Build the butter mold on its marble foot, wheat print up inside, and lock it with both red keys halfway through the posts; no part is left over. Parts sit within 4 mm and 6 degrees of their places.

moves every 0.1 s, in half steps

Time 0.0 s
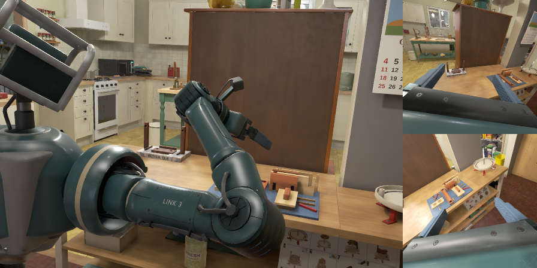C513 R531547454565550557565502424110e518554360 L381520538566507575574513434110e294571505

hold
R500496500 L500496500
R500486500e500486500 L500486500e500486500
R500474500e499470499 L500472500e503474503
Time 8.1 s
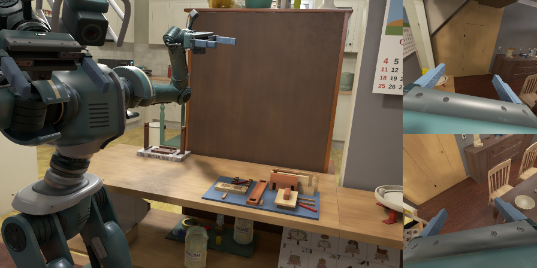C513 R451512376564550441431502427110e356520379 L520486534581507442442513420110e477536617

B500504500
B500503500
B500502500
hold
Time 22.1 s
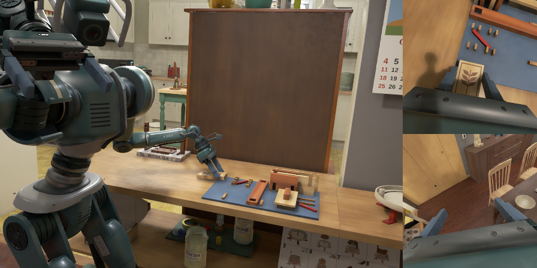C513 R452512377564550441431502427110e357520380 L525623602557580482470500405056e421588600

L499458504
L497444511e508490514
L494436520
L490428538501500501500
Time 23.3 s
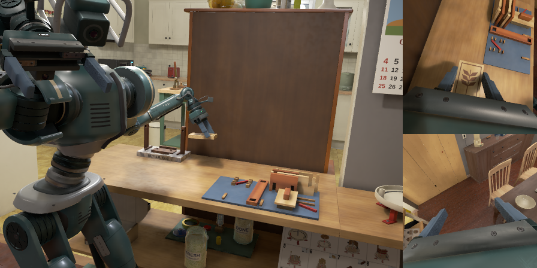C513 R452512377564550441431502427110e357520380 L513586638554582482469500405056e423573615

L450464589501500504500
L447468586501500504500
L441470583501500504500
L436472580
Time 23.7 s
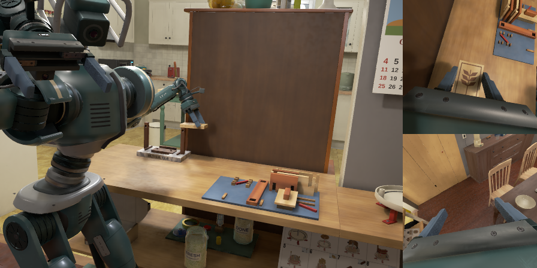C513 R452512377564550441431502427110e357520380 L501578656552583482469499405056e423565619

L429476576501500504500
L423482573
L418492567501500504500
L413508560503500506500e486476506
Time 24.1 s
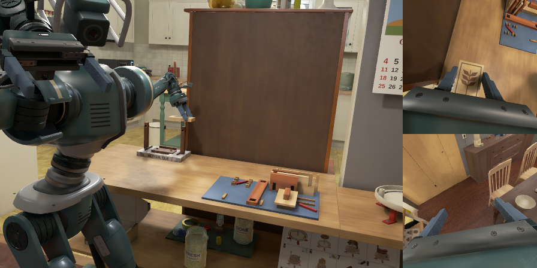C513 R452512377564550441431502427110e357520380 L484574672551584482468499405056e421557622

L413526552e483488500
L423550539503500503500
L439570526
L457590517500500503500
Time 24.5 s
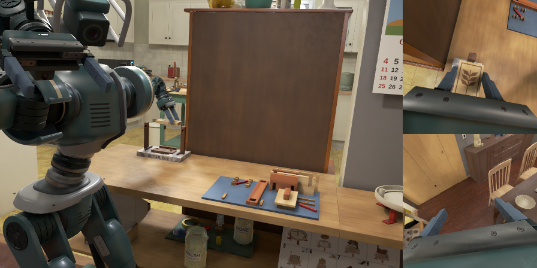C513 R452512377564550441431502427110e357520380 L468584680549586484468500405056e417557621

L474598508
L489592503
L497580500e511532489
L500566500
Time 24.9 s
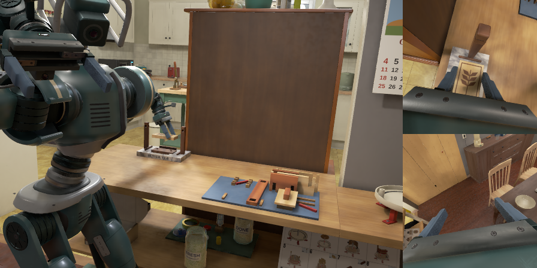C513 R452512377564550441431502427110e357520380 L464603681548586483468499405056e418563619

L503552500
L500534500
L500520500
L500510500
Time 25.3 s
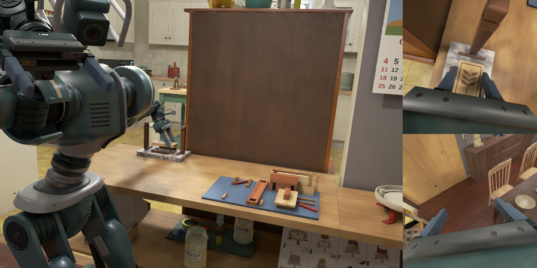C513 R452512377564550441431502427110e357519380 L464612681548586483468499405056e419565618

hold
hold
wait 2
L497500500
L496504501501500499500
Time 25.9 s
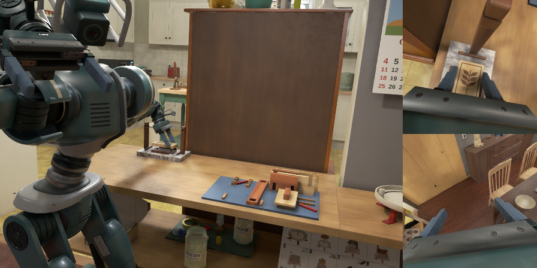C513 R452512377564550441431502427110e357519380 L464613681548586484468500405056e420566618

L496508501
L497510500501500499500
L499510499
L499510499
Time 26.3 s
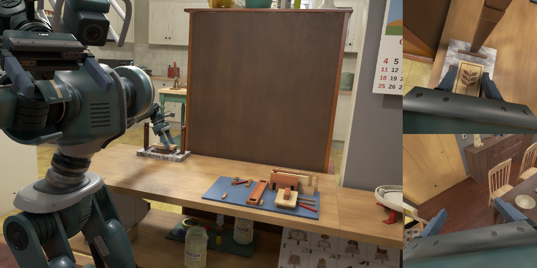C513 R452512377564550441431502427110e357519380 L464615681549586484468501405056e419566617

L499512501
L499512501
L500510500
L500508500
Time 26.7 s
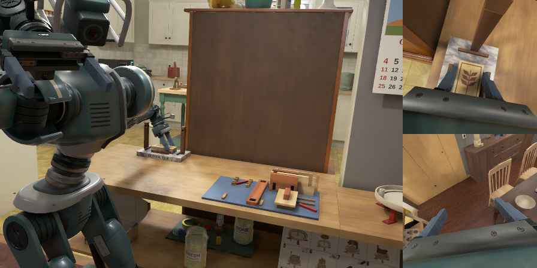C513 R452512377564550441431502427110e357519380 L463617681548586484468501405056e420567617

L500508500
hold
L500502500
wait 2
L500502500500500500510
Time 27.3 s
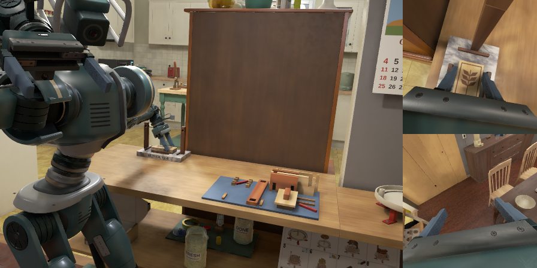C513 R452512377564550441431502427110e357519380 L463618681549586484468501405056e420567617

L500502500500500500504
hold
hold
L500496500
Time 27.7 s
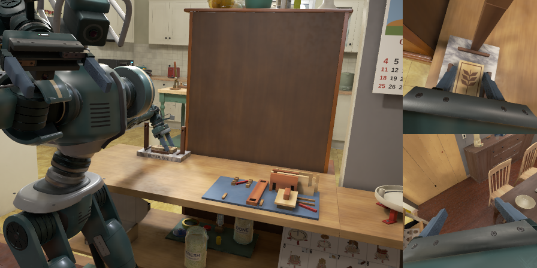C513 R452512377564550441431502427110e357519380 L463618681549586484468501405060e420567617

L500488500
L500476500
L499460499
L499442499e489490503
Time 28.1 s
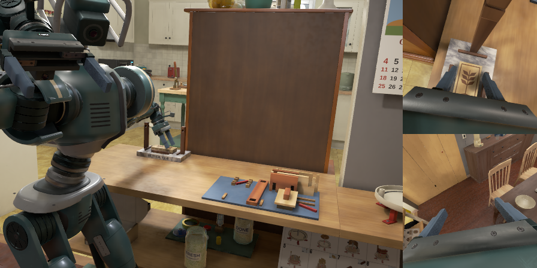C513 R452512377564550441431502427110e357519380 L463613681549586484468501405060e418566617

L501424496e489484506
L507412490e486480506
L516404479e483482503
L526406463500500500500e484490501
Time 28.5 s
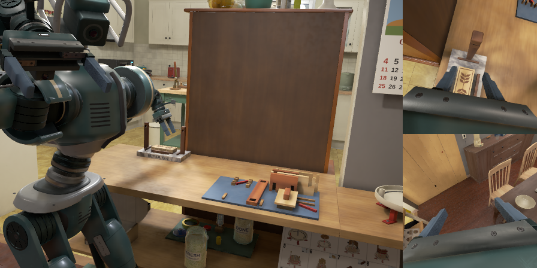C513 R452512377564550441431502427110e357519380 L465595679549586485468501405060e415562618

L540420447e489504494
L551436432e494514491
L561458423500500500500e501522490
L566476418499500501463e506526489
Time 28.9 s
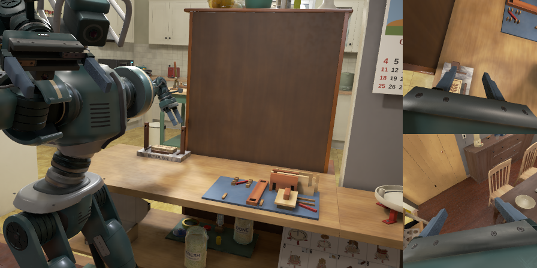C513 R452512377564550441431502427110e357520380 L476580666549586485468501405060e413565616

L571490416e513528490
L573500417
L576510420
L577516421
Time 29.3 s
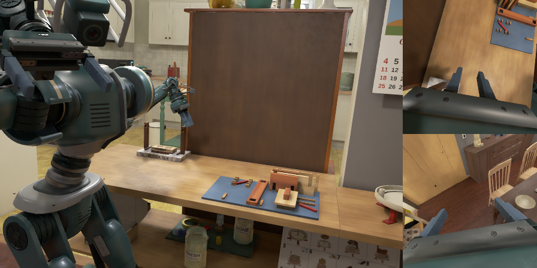C513 R452512377564550441431502427110e357520380 L492580648548586484468501405030e416570614

L578516423
L577516424
L578516426
L581516426
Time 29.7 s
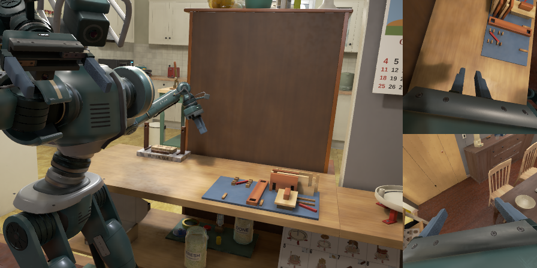C513 R452512377564550441431502427110e357520380 L509584631548586484468500405023e422573614

L583516427e549502507
L583514430e555498510
L582514433e558490513
L585516433
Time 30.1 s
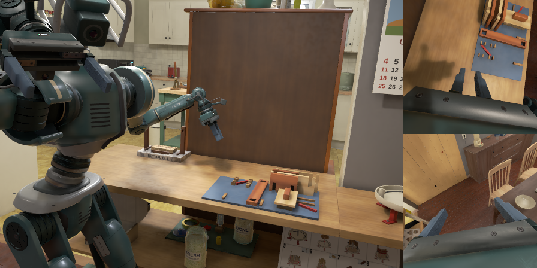C513 R452512377564550441431502427110e357520380 L524587618548586484468500405023e433572617

L587516434
L587516437500500500500
L588514438
L590514440
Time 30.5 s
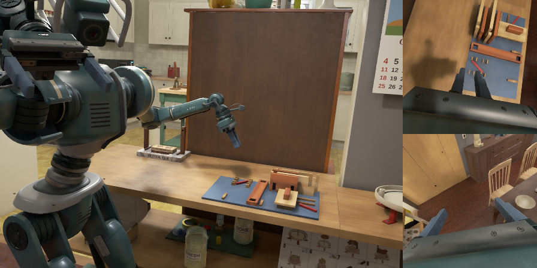C513 R452512377564550441431502427110e357520380 L546591602547587484468500405023e449565620

L587516443
L582516447500502500500e578424508
L568512458e568422503
L554508472
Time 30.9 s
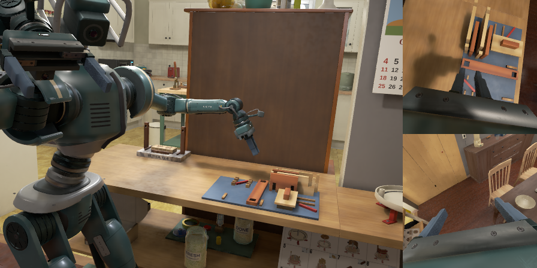C513 R452512377564550441431502427110e357519380 L563594590547587484467500406023e466550621

L545508478499498499500e544498482
L548506478e543548466
L562510466e558574442
L580514455e574564427
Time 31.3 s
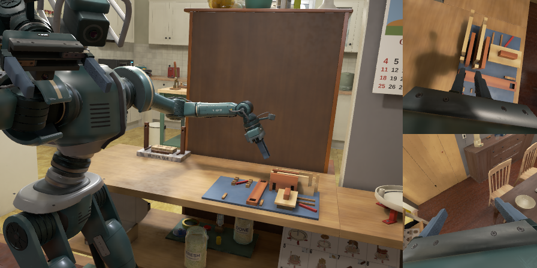C513 R452512377564550441431502427110e357520380 L574596584547587483468499405023e476557614

L589516448e583540419
L594516450
L589514454
L581516460
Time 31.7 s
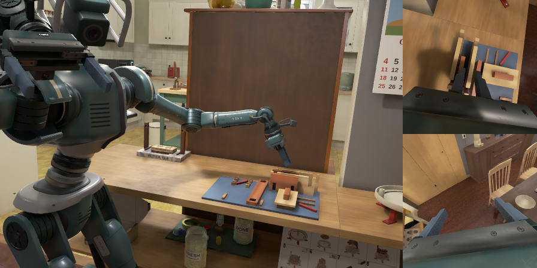C513 R452512377564550441431502427110e357520380 L593600573546587483467499406023e494563595

L568516469
L554514478
L537514486
L523512492
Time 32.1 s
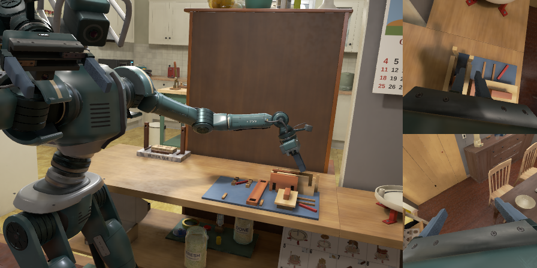C513 R452512377564550441431502427110e357520380 L605604567546587483467500406023e504560581

L510508496
hold
L500502500
hold
L500500500500502500500
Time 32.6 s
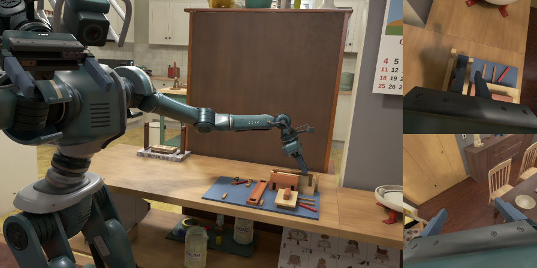C513 R452512377564550441431502427110e357520380 L606605567547587484467500405023e505559580

L500500500
hold
hold
hold
Le500508492
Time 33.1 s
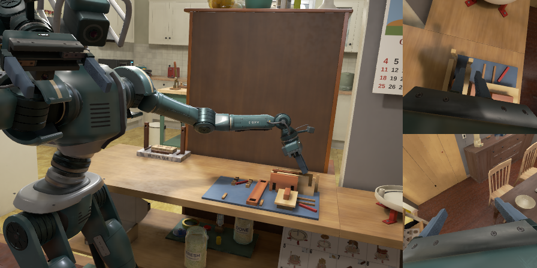C513 R452512377564550441431502427110e357520380 L606605567547587483466500406023e505559580

L501500501e499512484
L501500501e499514482
Le500510486
hold
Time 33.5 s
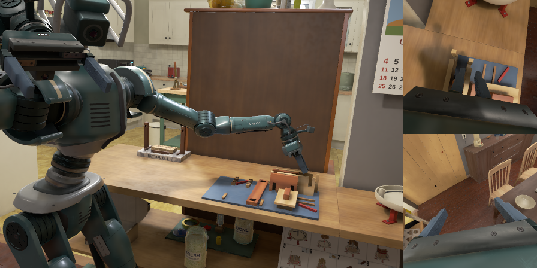C513 R452512377564550441431502427110e357520380 L606605567547587483466500406023e506561576

hold
L499506501500498500500
L499514501
L499522501
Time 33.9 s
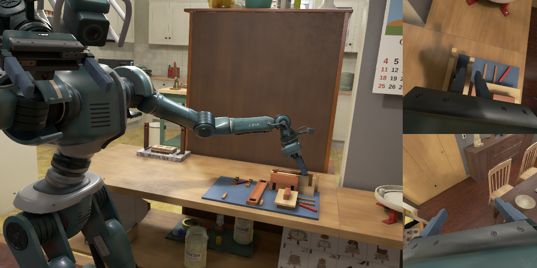C513 R452512377564550441431502427110e357520380 L606607567547587483467500406023e505562576

L500526500500498500500
L500526500
L500524500
L500518500
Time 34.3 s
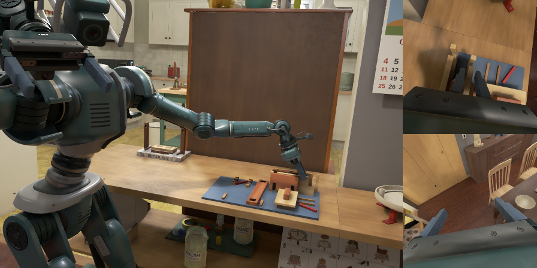C513 R452512377564550441431502427110e357520380 L606612567547587484468500405023e505564575

L500510500
L500504500
hold
hold
L500500500500500500477
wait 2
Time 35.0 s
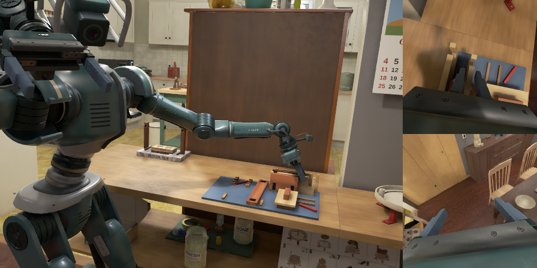C513 R452512377564550441431502427110e357520380 L606613567547587484468500405023e505564575

hold
hold
hold
hold
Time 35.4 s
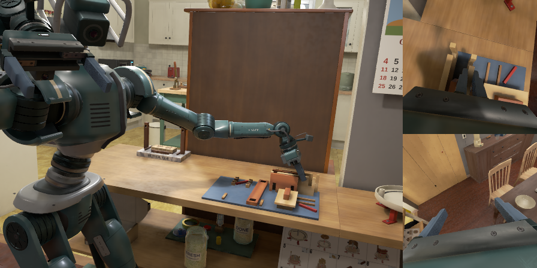C513 R452512377564550441431502427110e357520380 L606613567547587484468500405011e505564575

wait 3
L500492500
L500484500
L499468501
L497454503
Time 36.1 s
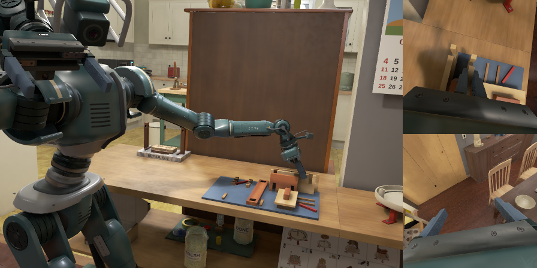C513 R452512377564550441431502427110e357520380 L606610567547587484468500405011e505563576

L490440507
L483430514
L470422527e486496537
L456420538e476500547
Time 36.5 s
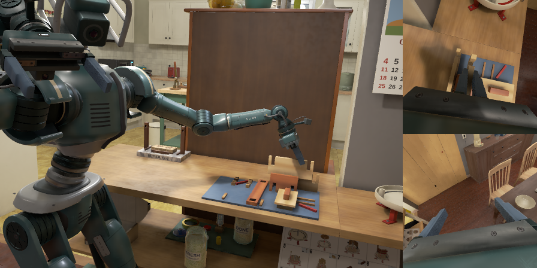C513 R452512377564550441431502427110e357520380 L602595570547587484468500405011e503562582

L443428551
L433438560
L426448565
L425456566
